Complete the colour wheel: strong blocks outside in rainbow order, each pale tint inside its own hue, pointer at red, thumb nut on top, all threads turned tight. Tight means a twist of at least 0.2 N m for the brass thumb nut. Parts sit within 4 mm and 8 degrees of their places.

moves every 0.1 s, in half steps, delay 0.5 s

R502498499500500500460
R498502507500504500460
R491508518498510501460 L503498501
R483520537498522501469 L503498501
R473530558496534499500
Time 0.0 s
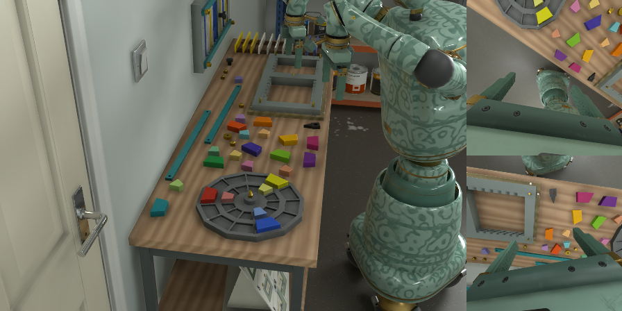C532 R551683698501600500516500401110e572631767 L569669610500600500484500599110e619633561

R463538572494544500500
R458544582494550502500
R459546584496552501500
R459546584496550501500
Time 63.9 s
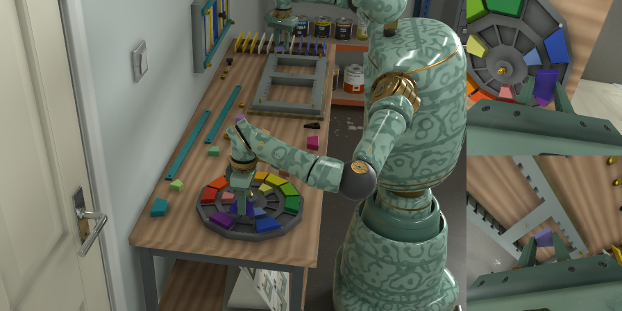C532 R549706787500600500416500554032e621658780 L506728546501600500478500402036e571682516

hold
hold
L504504501501498502500
L509510501
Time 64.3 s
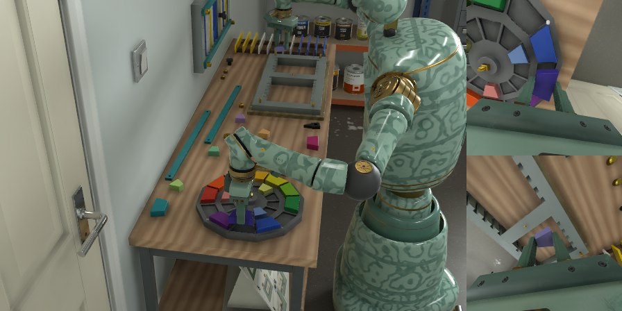C532 R549706787500600500416500554032e621658780 L505729542500600499480500402036e572681516

L508516499
L504522499
L500524500
L500522500
L502516499
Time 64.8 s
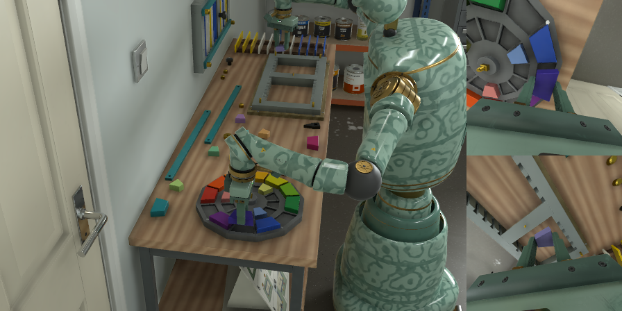C532 R549706787500600500416500554032e621658780 L506729542500600500481500402036e573681515

L502512499500500500511
hold
hold
hold
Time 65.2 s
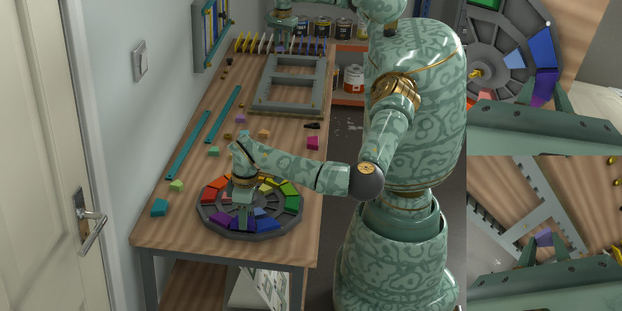C532 R549706787500600500416500554032e621658780 L506734542500600500481500402036e573682515

hold
hold
L501484502
L504470505500504500500
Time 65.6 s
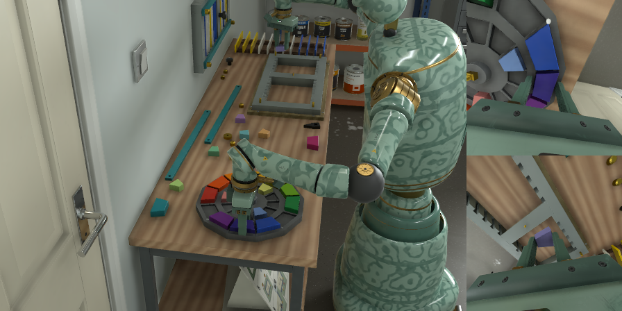C532 R549706787500600500416500554032e621658780 L506737542500600500481500402047e574683515

L511464520500514500500
L522468541500522500500
L535480566500530500500
L545492584500534500500
L551498595502534499500
L552500598501534497500
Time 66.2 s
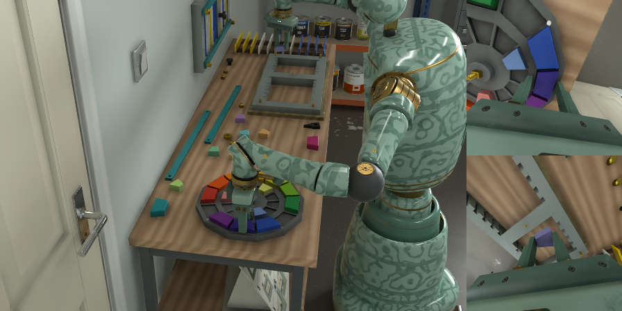C532 R549706787500600500416500554032e621658780 L507732543500600500479500402047e573681515

L552500598501534497500
L552498598502536499500
L554498598502536499500
L554498598502534499500
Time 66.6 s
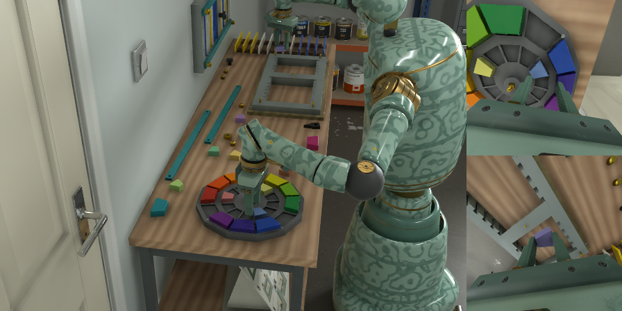C532 R549706787500600500416500554032e621658780 L515729558499600499457499410047e572682516

L552498598500534500500
L552498597499534498500
L552498597501534497500
L554500598502534499500e441524583
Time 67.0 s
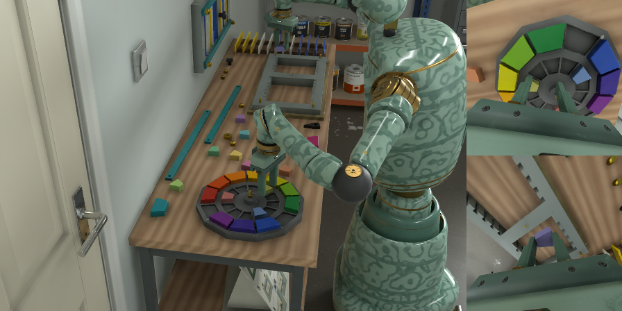C532 R549706787500600500416500554032e621658780 L526729579499600499435499424047e564688522

L553502596502534499500e445524593
L552502597502536499500e447518600
L552506597502536499500e456516608
L552508597500534500500
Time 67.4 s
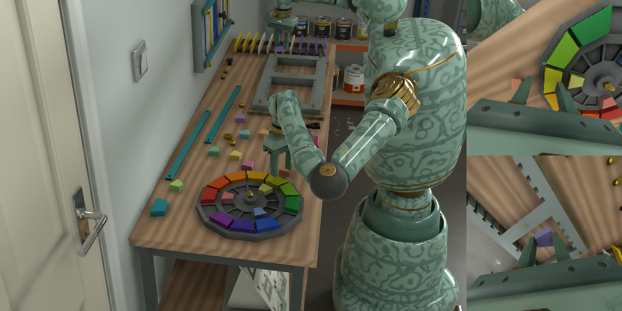C532 R549706787500600500416500554032e621658780 L537729601500600499418499443047e551693535

L552510597502534499500e471504613
L552512597502534499500
L550510591502534499500
L545508582502534499500
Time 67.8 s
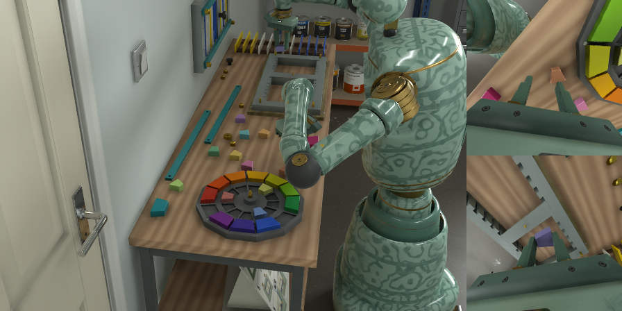C532 R549706787500600500416500554032e621658780 L548730622499600499405499468047e540697557

L533506561502528499500
L519504538502520499500
L508502516502510499500e503502516
L502502506e498494501
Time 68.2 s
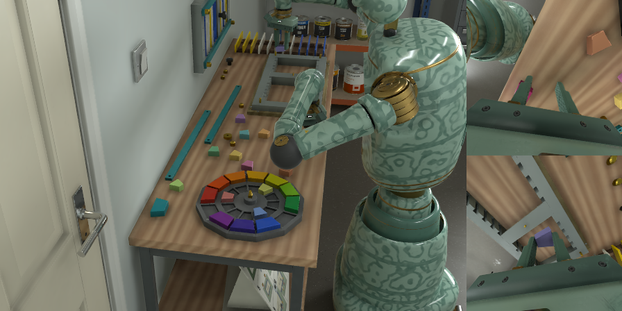C532 R549706787500600500416500554032e621658780 L559732643499600499400499493047e535698582

hold
hold
hold
L501512497499502498500
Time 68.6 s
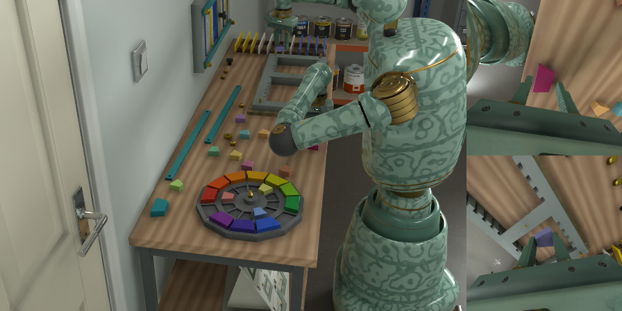C532 R549706787500600500416500554032e621658780 L565734655499600499401499512047e536699593

L501524496
L499526496
L499520498
L501512497
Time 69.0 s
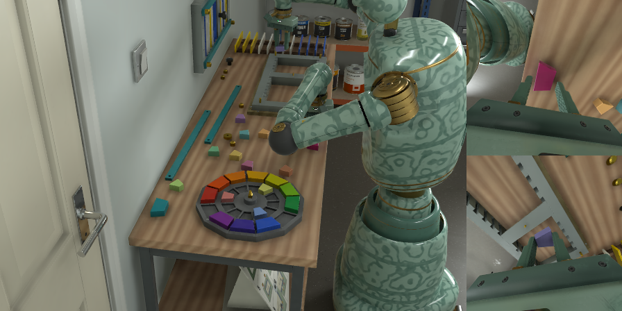C532 R549706787500600500416500554032e621657780 L565734655499600499401499512047e536699593

L502504499501500502477
hold
hold
hold
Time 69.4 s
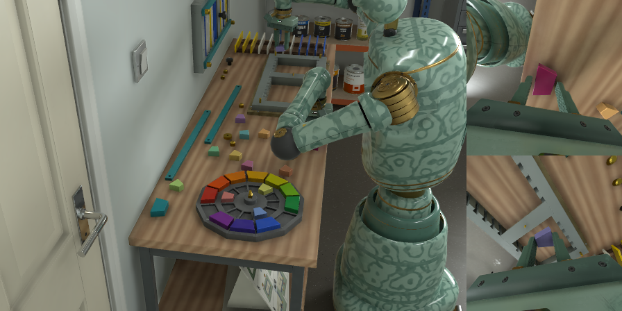C532 R549706787500600500416500554032e621657780 L565739655500600499401500513047e538704591

hold
hold
L499496498
L499482498
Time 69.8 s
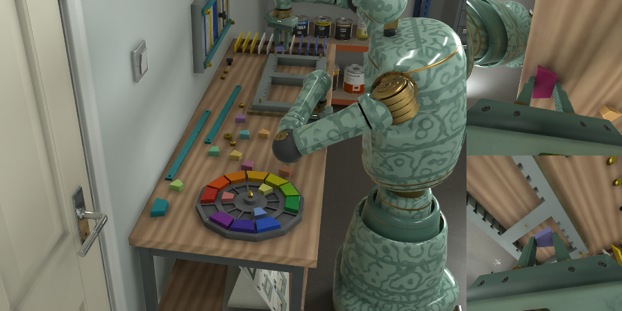C532 R549706787500600500416500554032e621657780 L565740655499600499401500513036e538704591

L499466496500498500500
L490450489499488498500
L479440475499474498500
L466450461500456500500
L455470448500442500500e485462431
L448488439499434498500e496478419
